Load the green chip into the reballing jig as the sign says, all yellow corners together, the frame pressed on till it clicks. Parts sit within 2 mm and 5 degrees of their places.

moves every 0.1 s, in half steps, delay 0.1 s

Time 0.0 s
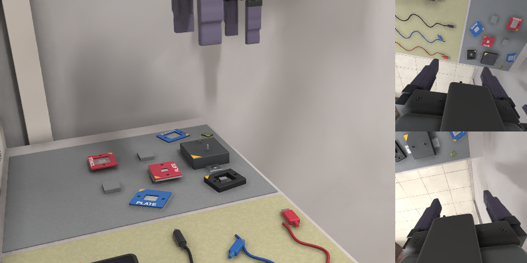C522 R521546494500600500466500594094e597494530 L499528407500600500466500594094e585494389

hold
R500506500 L500506500
R500518500e500518500 L500518500e500518500
R500534500e500536502 L500534500e500536500
R500548500e500546498 L500548500e500544500
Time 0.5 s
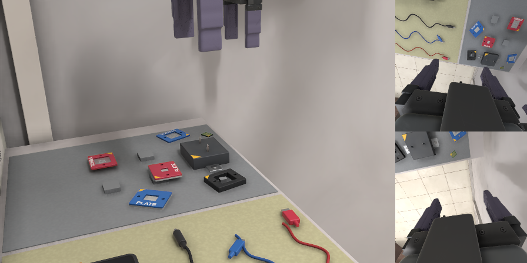C522 R521549494500600500466500594094e597495530 L499531407500600500466500594094e585496389

R500550500e504544491 L500550500e502542500
R500546500e503542495 L500546500e502542500
R500542500e502540500 L500542500e500542500
R500538500e499540504 L500538502e500542500
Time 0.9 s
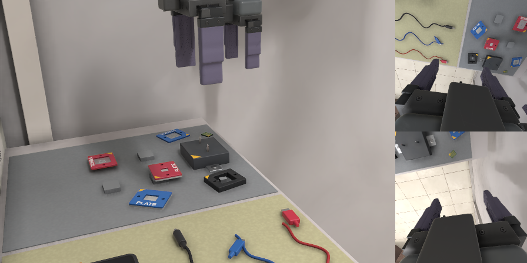C522 R521560494500600500466500594094e597505529 L499542407500600500466500594094e585505389

R500530500e495538513 L500530500e498540500
Re493524513 L500514500e498526500
hold
R500500500
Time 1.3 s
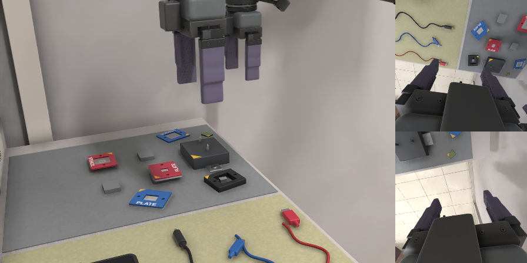C522 R521564494500600500466500594094e597513531 L499547407500600500466500594094e585513389

hold
hold
R496504491500496500478 L506502489500498500500
R489508477500492500500 L514500474500494500500
